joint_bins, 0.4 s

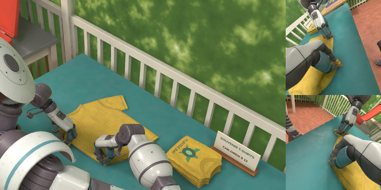R joints 77 51 -70 123 85 -62 -35, 489 -62 22, -4 -1 -100, -12 99 0, 0, tips 23 50 151, 30 70 154, 6 70 153. L joints 80 72 -82 137 64 -44 0, 441 155 25, -4 0 -100, -40 92 2, 0, tips 23 -50 152, 30 -71 154, 6 -68 152. Torso joints 443. Base. Camera -318 -859 1414, 60 45 -66, 65 -76 6

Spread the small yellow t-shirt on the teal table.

132 123 131 116 150 116 129 0 128 128 128 128 128 128 128 128 128 141 122 133 116 178 112 95 0 128 128 128 128 128 128 128 128 128 128 128 128 128
